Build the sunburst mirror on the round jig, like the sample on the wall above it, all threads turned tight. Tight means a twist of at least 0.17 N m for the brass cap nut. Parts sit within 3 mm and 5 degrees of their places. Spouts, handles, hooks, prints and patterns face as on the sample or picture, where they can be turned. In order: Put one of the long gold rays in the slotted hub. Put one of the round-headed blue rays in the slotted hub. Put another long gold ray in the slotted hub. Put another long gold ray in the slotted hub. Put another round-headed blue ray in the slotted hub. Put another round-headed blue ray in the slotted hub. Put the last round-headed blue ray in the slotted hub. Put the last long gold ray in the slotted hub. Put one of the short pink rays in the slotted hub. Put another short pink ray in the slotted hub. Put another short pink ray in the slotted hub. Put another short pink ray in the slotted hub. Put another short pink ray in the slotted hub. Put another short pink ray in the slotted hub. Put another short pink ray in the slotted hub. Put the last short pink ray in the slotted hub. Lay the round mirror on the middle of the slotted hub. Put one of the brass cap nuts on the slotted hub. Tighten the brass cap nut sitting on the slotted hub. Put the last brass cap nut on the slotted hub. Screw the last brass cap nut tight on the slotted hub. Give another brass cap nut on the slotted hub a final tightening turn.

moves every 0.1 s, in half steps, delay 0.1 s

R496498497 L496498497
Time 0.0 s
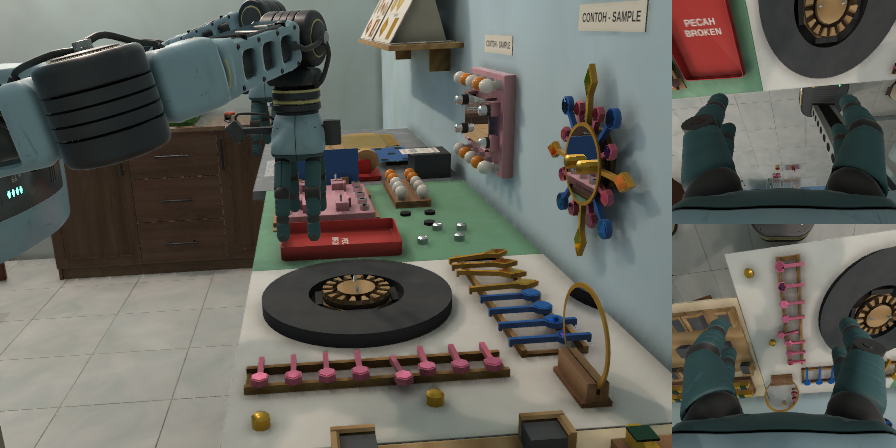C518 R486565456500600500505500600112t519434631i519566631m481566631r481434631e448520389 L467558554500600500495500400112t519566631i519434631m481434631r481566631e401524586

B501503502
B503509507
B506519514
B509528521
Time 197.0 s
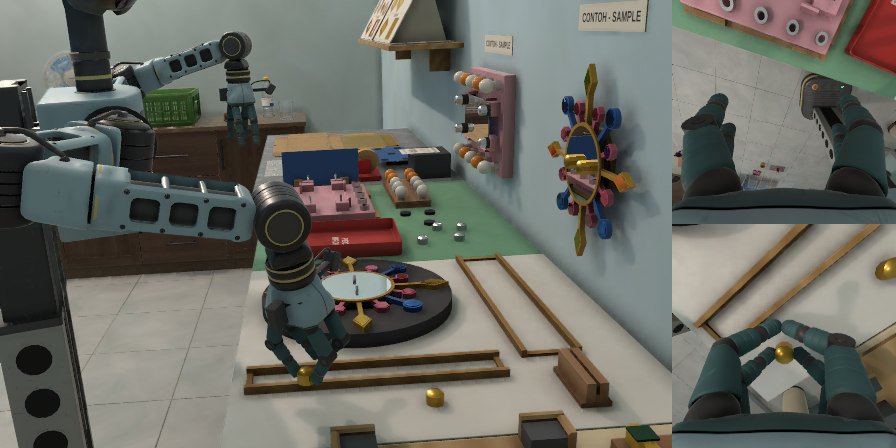C518 R488610450511598519586500450000t519491628i519505626m481517631r481484631e409541420 L439571662500600500533500406112t519566631i519434631m481434631r481566631e366538666

R525456643500434500500
R526472647502430499500
R525488645502430499500
R525496645502430499500
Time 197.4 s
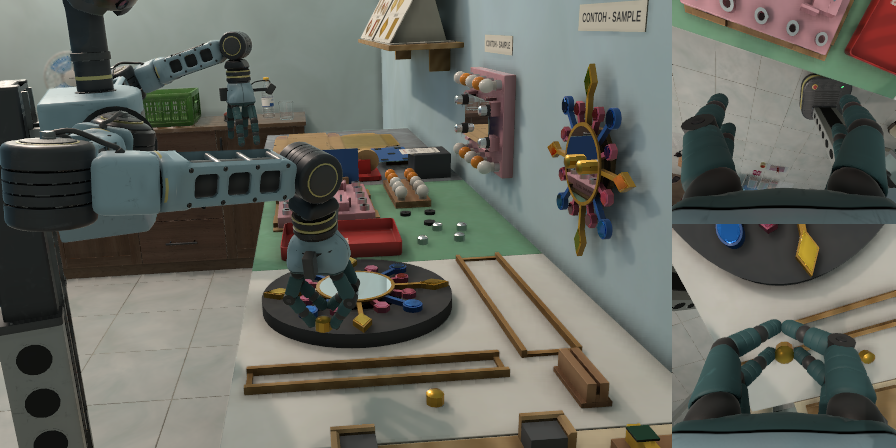C518 R493604477502598522600500491000t519491628i519505626m481517631r481484631e427544419 L439571662500600500533500406112t519566631i519434631m481434631r481566631e366538666

R524498646502432499500
R524500646502432499500
R525502643502430499500e643526568
R524506639502432499500
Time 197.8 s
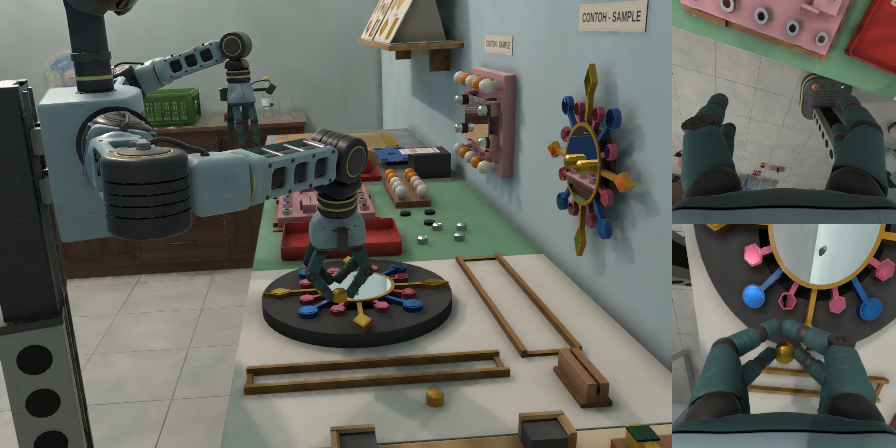C518 R497605501492597521595501531000t519491628i519505626m481517631r481484631e451549427 L439571662500600500533500406112t519566631i519434631m481434631r481566631e366538666

R524512629502438499500
R520520613502444499500
R516522589501456497500
R511520566501466497500
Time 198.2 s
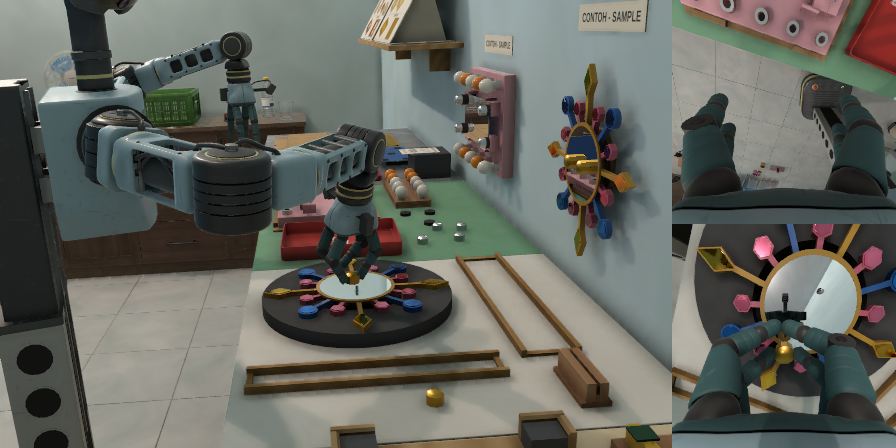C518 R500607518487597518583501556000t519491628i519505626m481517631r481484631e469552441 L439571662500600500533500406112t519566631i519434631m481434631r481566631e366538666

R506512538
hold
hold
R499500498500500500500
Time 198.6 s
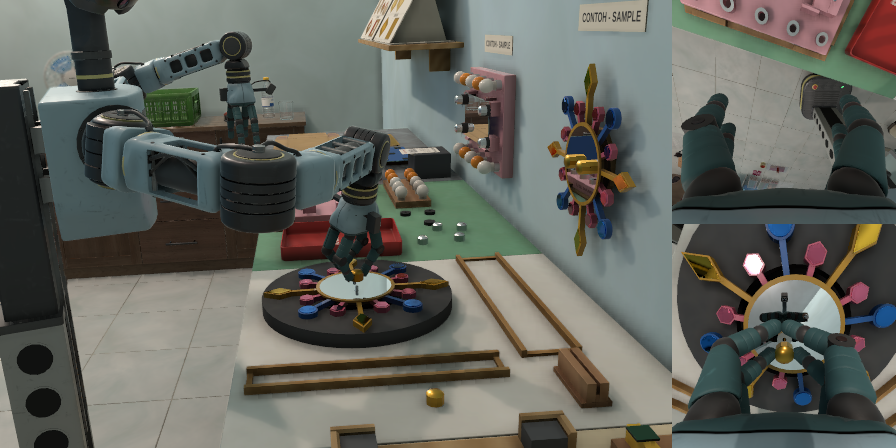C518 R501609523486597517578500563000t519491628i519505626m481517631r481484631e472553446 L439571662500600500533500406112t519566631i519434631m481434631r481566631e366538666

hold
hold
hold
R497504497
R496508495
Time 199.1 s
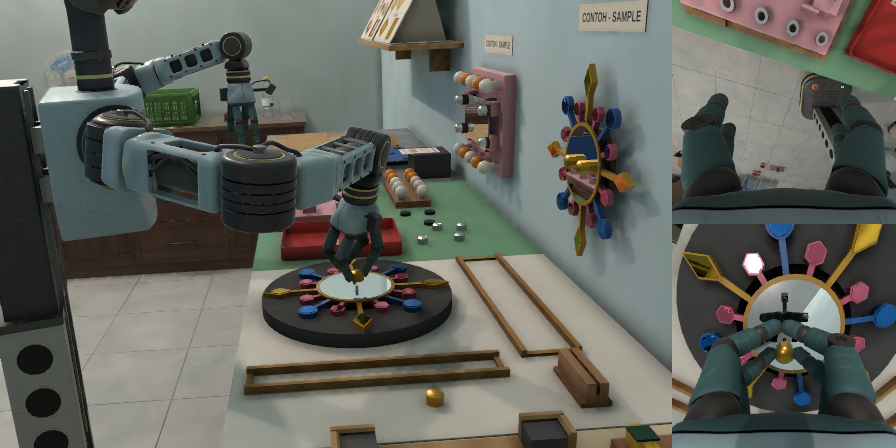C518 R501609523486597517578500563000t519491628i519505626m481517631r481484631e472553446 L439571662500600500533500406112t519566631i519434631m481434631r481566631e366538666

R496510495
R497510497
hold
R497506499
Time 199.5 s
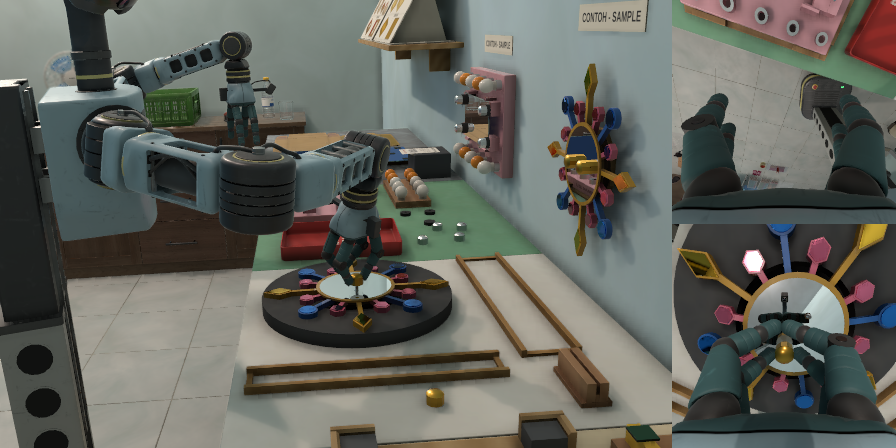C518 R501611522486597517578500563000t519491628i519505626m481517631r481484631e472554446 L439571662500600500533500406112t519566631i519434631m481434631r481566631e366538666

R499504498
R499506498
R499506498
R498508501
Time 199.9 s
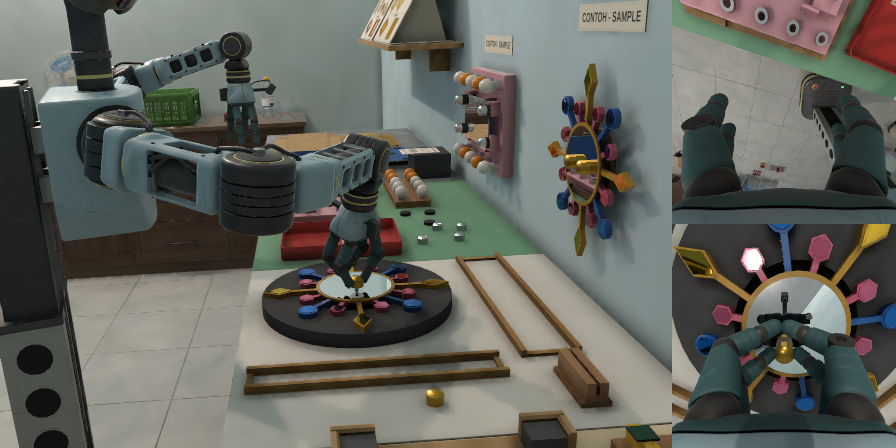C518 R501612522486597517578500563000t519491628i519505626m481517631r481484631e472554446 L439571662500600500533500406112t519566631i519434631m481434631r481566631e366538666

hold
hold
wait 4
R497498497
hold
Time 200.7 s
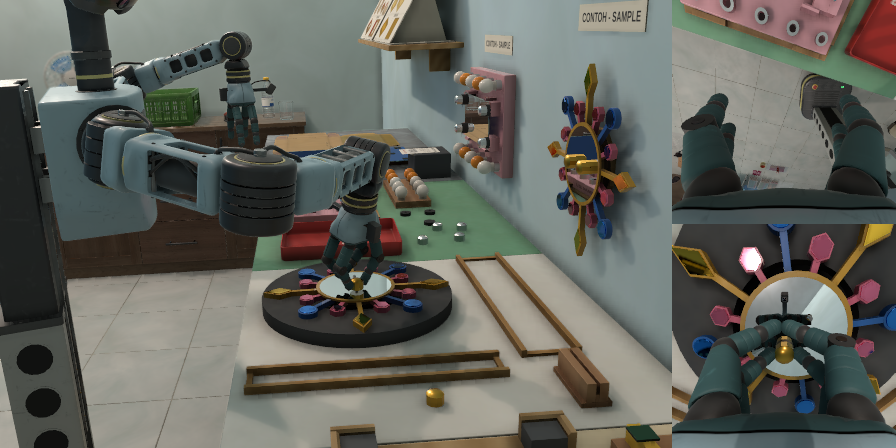C518 R501613523486597517578500563000t519491628i519505626m481517631r481484631e472555446 L439571662500600500533500406112t519566631i519434631m481434631r481566631e366538666

hold
hold
R499500498500516500500
R502500499500536500500
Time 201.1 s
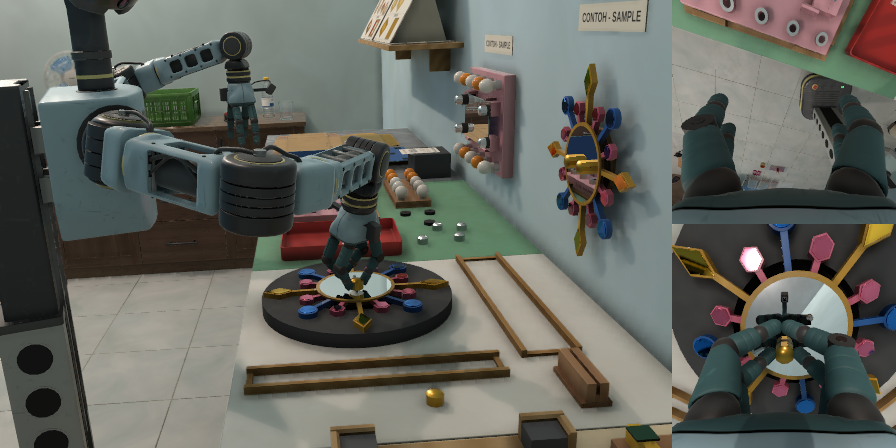C518 R501613523486597518580500560000t519491628i519505626m481517631r481484631e472555445 L439571662500600500533500406112t519566631i519434631m481434631r481566631e366538666

R505500503500564500500
R508498504500586500500
R511498503500610500500e489492485
R515498500500628500500
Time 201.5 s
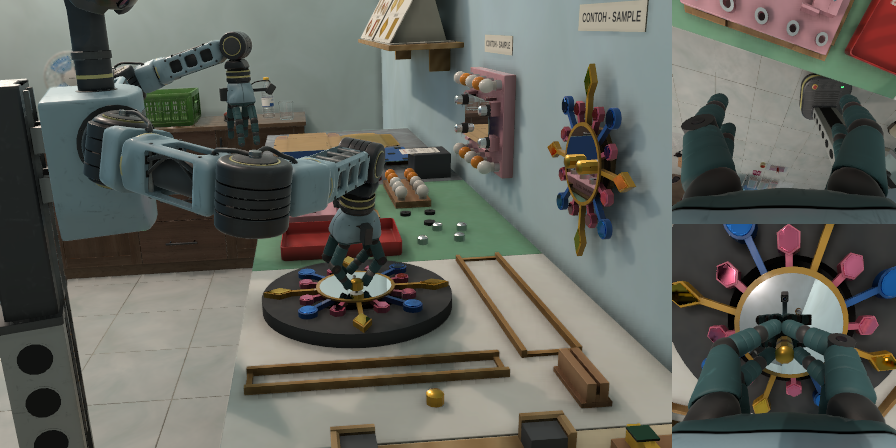C518 R502613523494598521597501523000t519491628i519505626m481517631r481484631e470554443 L439571662500600500533500406112t519566631i519434631m481434631r481566631e366538666

R516498497499640498500
R515498493501644497500
R514498491501646497500
R513498488502646499500
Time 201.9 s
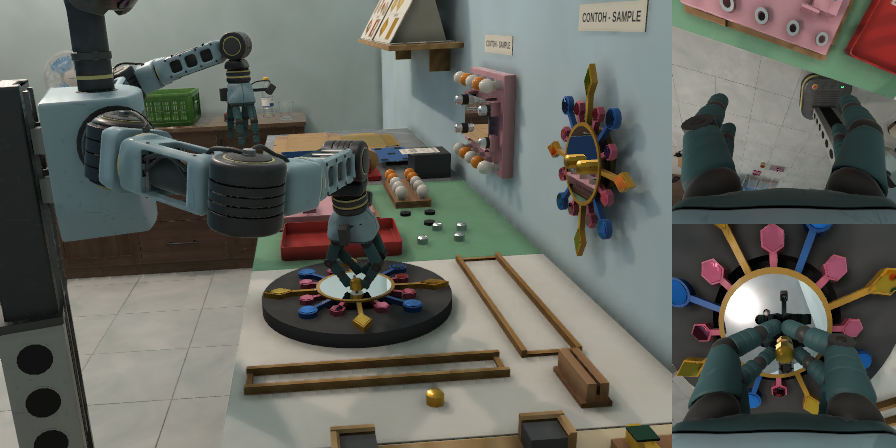C518 R505613523512598518584500446000t519491628i519505626m481517631r481484631e469554442 L439571662500600500533500406112t519566631i519434631m481434631r481566631e366538666

R510498484502646499500
R507500483500646500500e521500525
R505500482500646500500
R500500481500648500500
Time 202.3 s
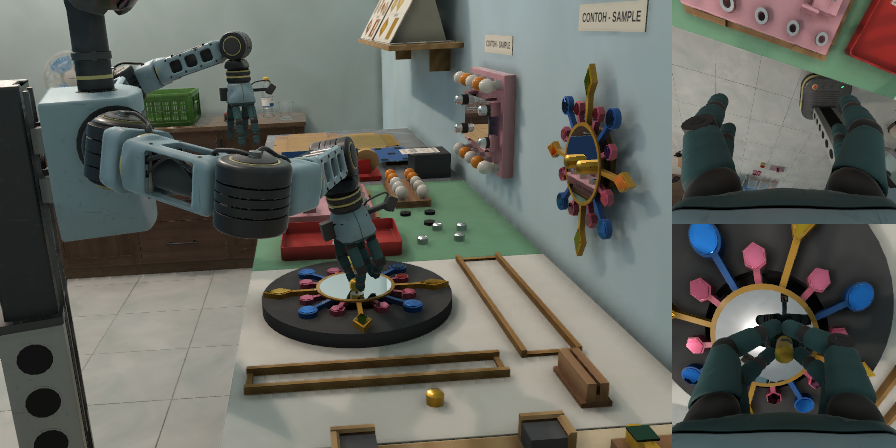C518 R507613520521598504517500401000t519491628i519505626m481517631r481484631e472554445 L439571662500600500533500406112t519566631i519434631m481434631r481566631e366538666

R496498480499648498500
R494498481499646498500
R490498482499646498500
R487500485500646500500
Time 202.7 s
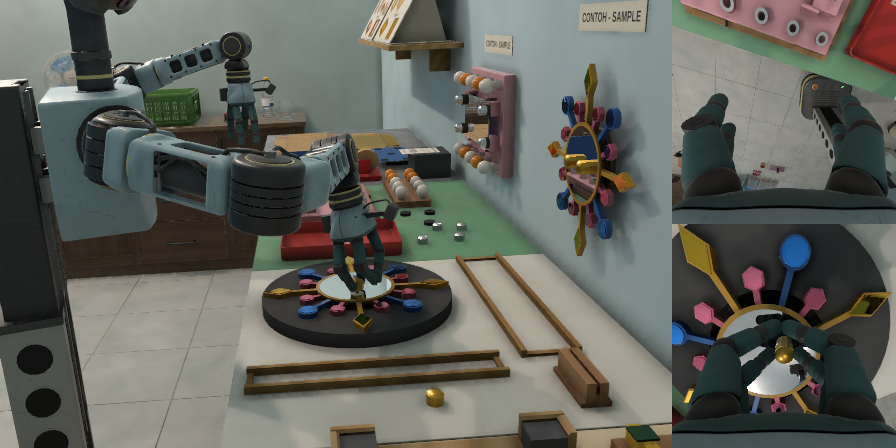C518 R507613517518598486438500422000t519491628i519505626m481517631r481484631e475556451 L439571662500600500533500406112t519566631i519434631m481434631r481566631e366538666

R484500488500646500500
R482500489498646501500e512510524
R479500494498646501500t500498501i500502501m500488496r500511496e511506522
R480498498498646501500t500495503i500508504m500495499r500504499
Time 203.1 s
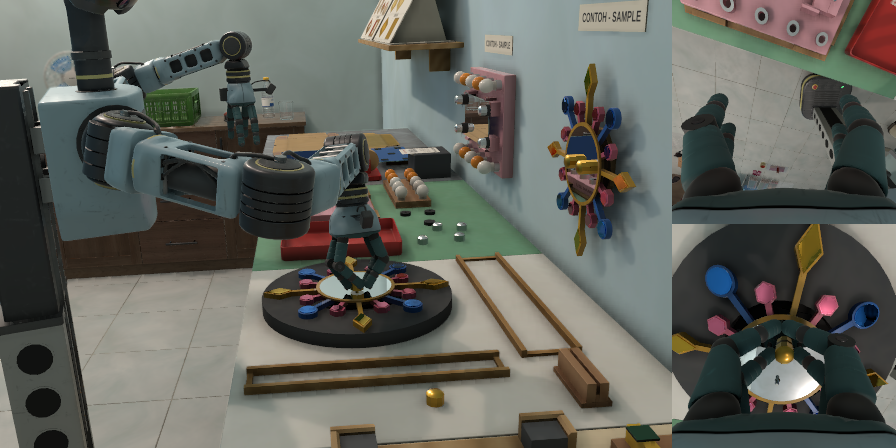C518 R504613515501598478400500494000t519490628i519505626m481517631r481484631e477558455 L439571662500600500533500406112t519566631i519434631m481434631r481566631e366538666

R480498502500646500500t500492503i500512505m500500501r500499500
R481498506500646500500i500511504r500499500
R484500509500646500500t500496501
R487500511500644500500m500499499
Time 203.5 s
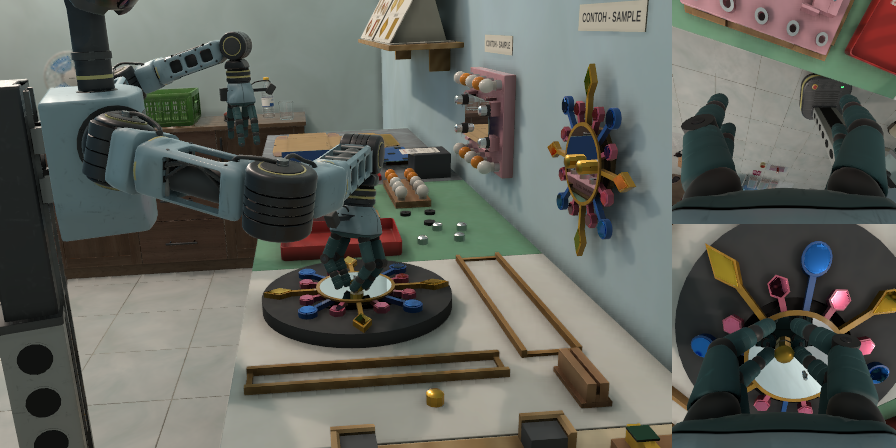C518 R500613516483597486436500577018t519483631i519517631m481519632r481481631e477560455 L439571662500600500533500406112t519566631i519434631m481434631r481566631e366538666

R489500512500634500500r500501500
R493500511500618500500
R495498510500594500500m500498499
R498500507500570500500m500497499r500502500
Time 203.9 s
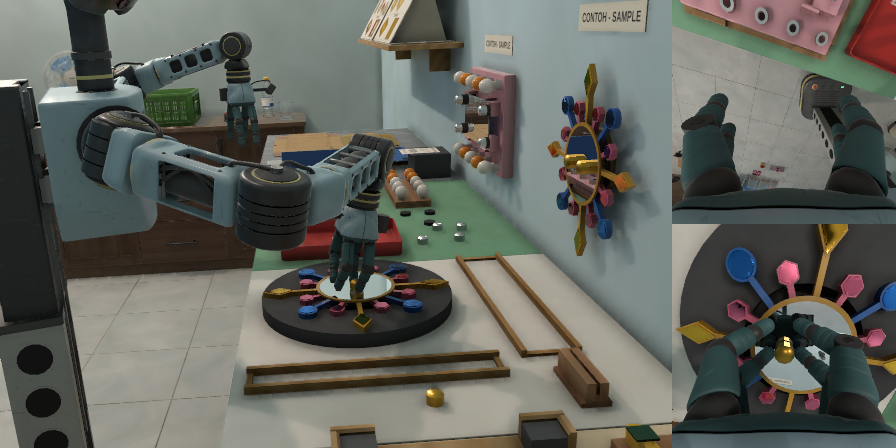C518 R499613519478597497490500600019t519483631i519517631m481519631r481481631e475561452 L439571662500600500533500406112t519566631i519434631m481434631r481566631e366538666

R499498504500544500500
hold
Rm500496499r500502500
hold
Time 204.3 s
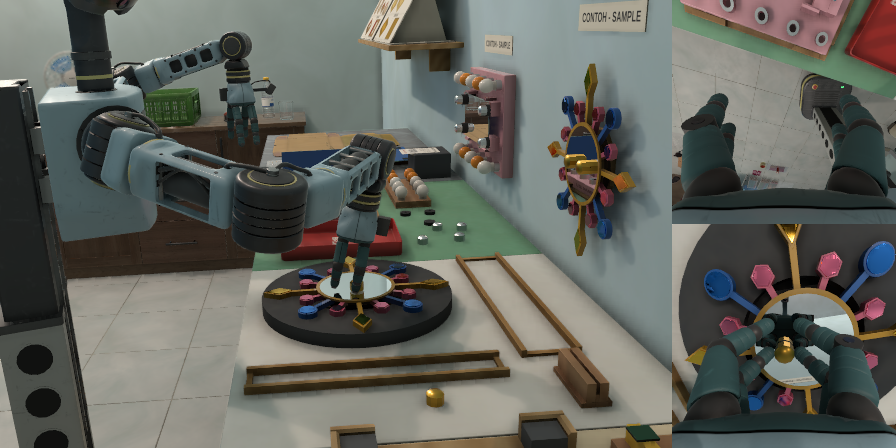C518 R499613520478597502510500600019t519483631i519517631m481519631r481481632e475561451 L439571662500600500533500406112t519566631i519434631m481434631r481566631e366538666

Rr500503499
R497500497m500496499
hold
Rm500495498r500503499
R499500496500490500500t500493500i500507500m500503499r500495499
R499498496500474500500m500504499r500494499
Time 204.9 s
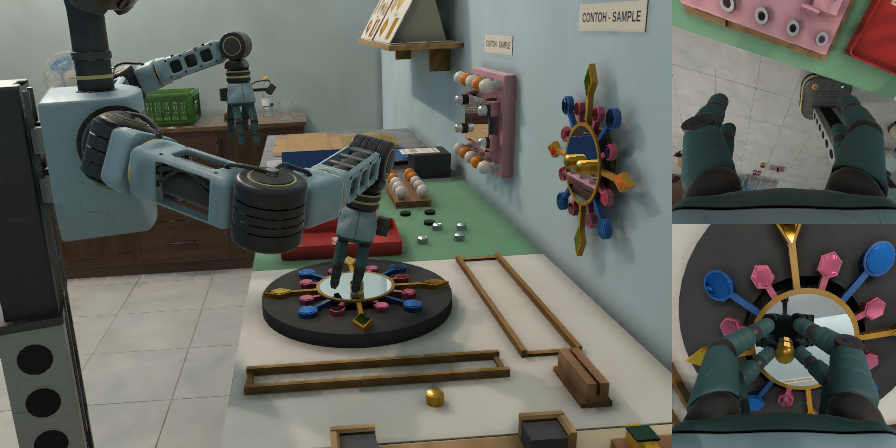C518 R499613519478597501508500600021t519481631i519518631m481519631r481481631e475561451 L439571662500600500533500406112t519566631i519434631m481434631r481566631e366538666

R499498492500450500500m500504499r500493499
R501496489500426500500m500504500r500496500
R502496487500400500500
R504496486500378500500
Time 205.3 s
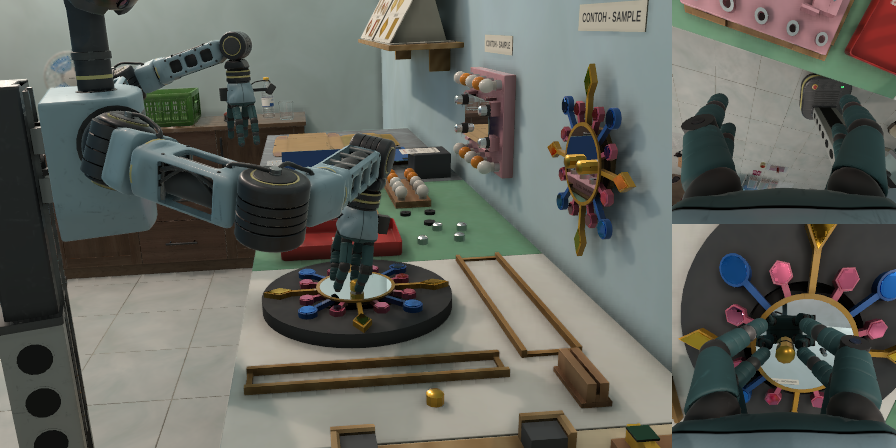C518 R499613518478597494472500596032t519476631i519524631m481524630r481475631e476561453 L439571662500600500533500406112t519566631i519434631m481434631r481566631e366538666

R508496485500362500500e512490517
R510498486500354500500e511486513
R513498489500352500500e506486506
R516500491500352500500e502488499
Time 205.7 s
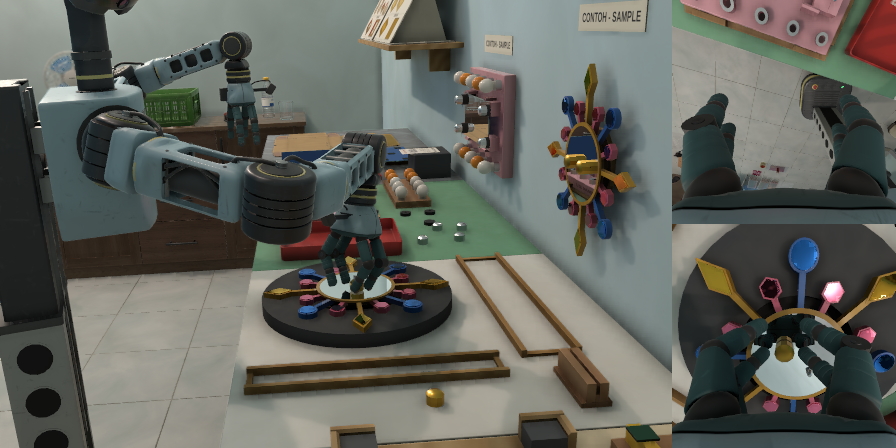C518 R501612515490598480411500546033t519476631i519524631m481524631r481475631e477559455 L439571662500600500533500406112t519566631i519434631m481434631r481566631e366538666

R517498495498352501500e501484497
R516498499500352500500e496484489
R516498503500350500500
R514500506500350500500
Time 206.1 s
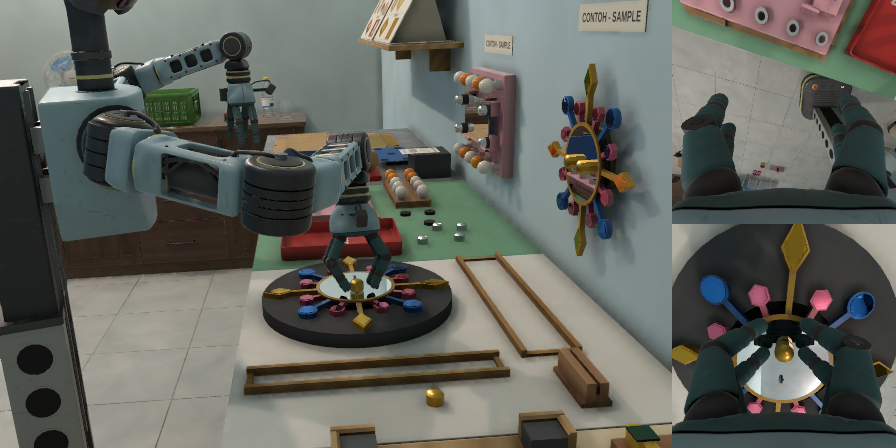C518 R505612515510598480411500454033t519476631i519524631m481524631r481475631e477557454 L439571662500600500533500406112t519566631i519434631m481434631r481566631e366538666

R513498508499350498500
R510498512499352498500
R507498515500352500500
R504500518500352500500
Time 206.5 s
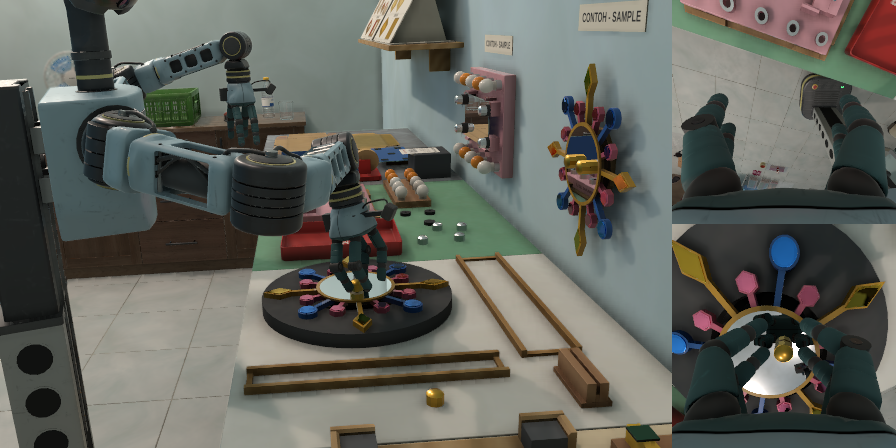C518 R507612518521597492465500406033t519476631i519524631m481524631r481475631e474556449 L439571662500600500533500406112t519566631i519434631m481434631r481566631e366538666

R499500517500350500500
R495500516502350499500
R490498516502350499500
R487498512502352499500e483490478
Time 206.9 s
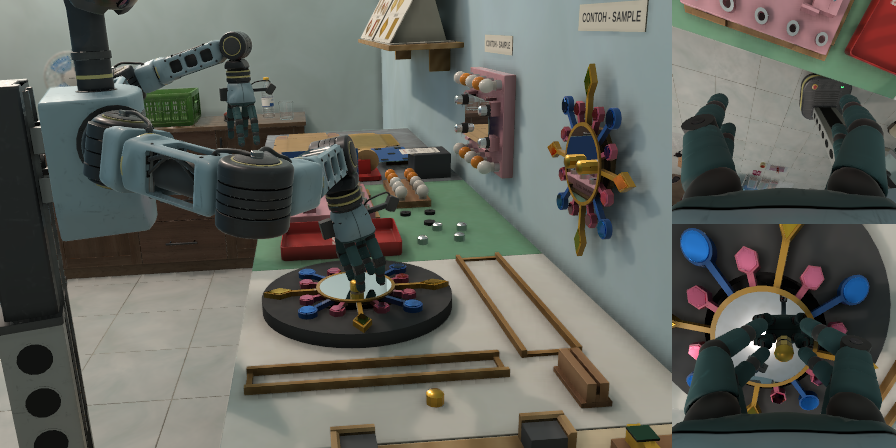C518 R507613521519598510548500412033t519476631i519524631m481524631r481475631e470555443 L439571662500600500533500406112t519566631i519434631m481434631r481566631e366538666

R487498511502352499500e489492487
R483498507500352500500e499492498
R481500506500350500500
R480500502500350500500
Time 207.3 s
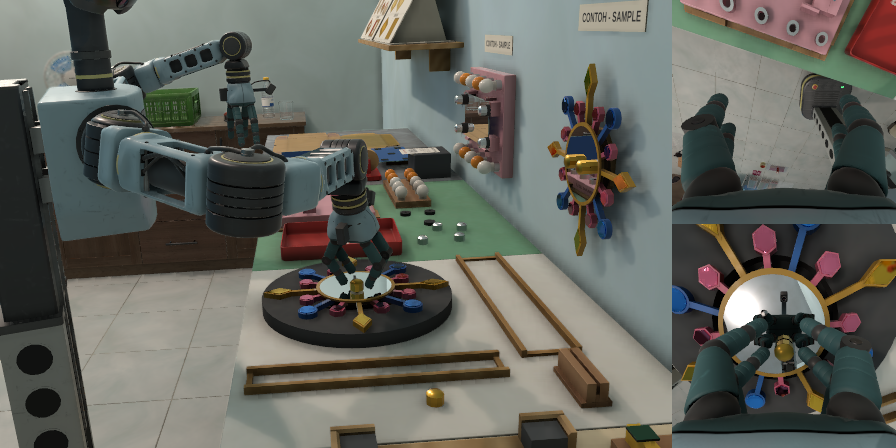C518 R504612523505598521598500478033t519476631i519524631m481524631r481475631e469554442 L439571662500600500533500406112t519566631i519434631m481434631r481566631e366539666

R482500497502358499500
R484502495503370501500
R486502494501392502500t500505500i500495500m500496500r500504500
R487502494500414500500
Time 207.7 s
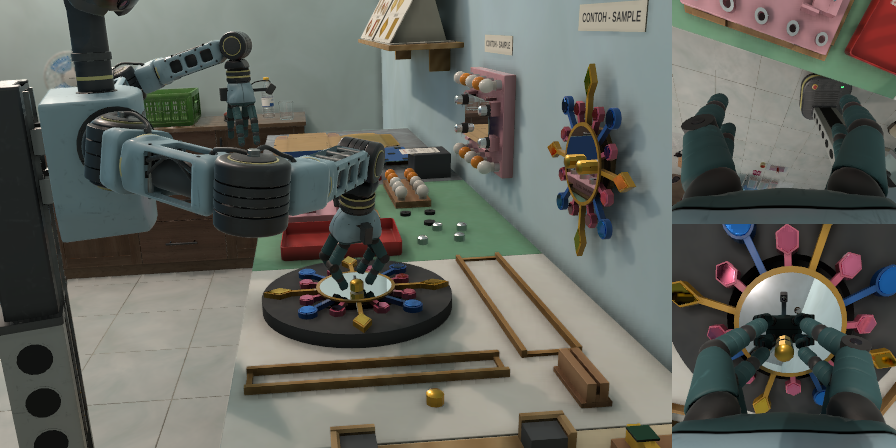C518 R501613523488597519586500551032t519476631i519524631m481524631r481476631e471554445 L439571662500600500533500406112t519566631i519434631m481434631r481566631e366539666

R492500494500442500500
R494500496500468500500t500504500i500495500m500496500r500504500
Rt500504500i500496500m500496500r500504500
hold
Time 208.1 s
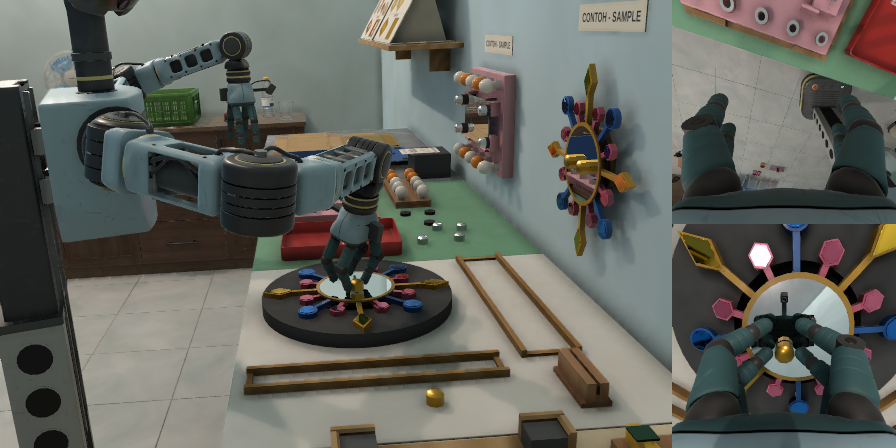C518 R500613522484597516570500571020t519482631i519518631m481520631r481480631e472555446 L439571662500600500533500406112t519566631i519434631m481434631r481566631e366539666

Rt500501500i500499500m500499500r500501500
Rt500502499i500495499m500495499r500504499
R499498498500504500500t500506497i500490496m500489496r500510496
R500500500500518500500t500509496i500485494m500484494r500515494
R503500501500536500500t500507497
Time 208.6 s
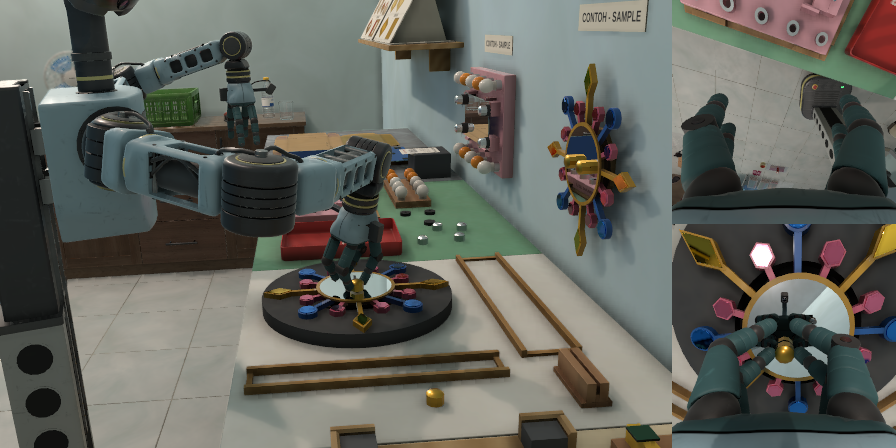C518 R500613522484597516572500570005t519488628i519509628m481518630r481483630e472555446 L439571662500600500533500406112t519566631i519434631m481434631r481566631e366539666

R505498503499562498500i500493497r500513495
R509498503499586498500t500501500m500486495e489490485
R513498502500612500500t500495502i500507503m500495499r500504499
R515498501502632499500t500494503i500509504m500498500r500501500
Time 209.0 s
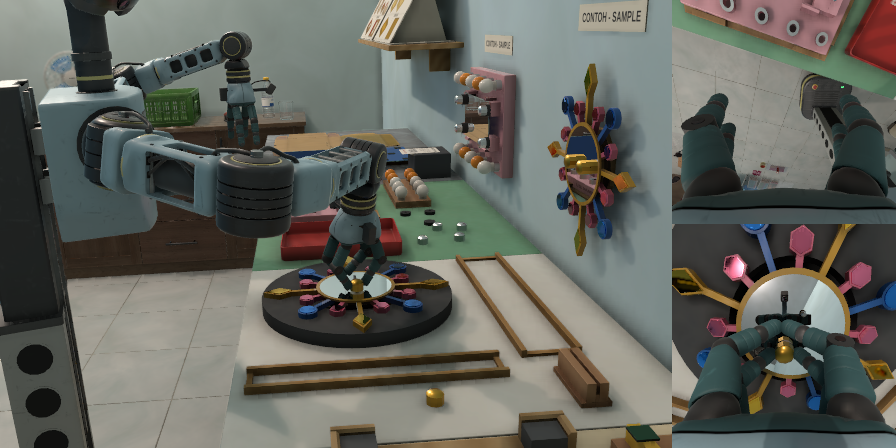C518 R502613523493598521594500533000t519490628i519505627m481518630r481483630e471554444 L439571662500600500533500406112t519566631i519434631m481434631r481566631e366538666

R516498499502644499500t500494503i500511504m500498501r500501501
R517498495502648499500i500508503r500502501
R516500491502648499500t500498501r500503501
R513500488500648500500m500496500
